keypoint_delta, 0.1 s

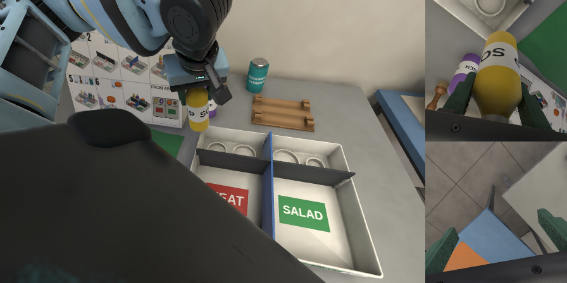R 514 191 -135, 0 100 0, -76 0 65, 110. L -40 266 323, -10 94 33, -96 0 -29, 54. Base. Head 40 54. Camera 1277, 0 81 58, 100 0 0

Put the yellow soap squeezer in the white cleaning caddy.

R500500499500500501500499501 L538500478507499500487499498 B500500500
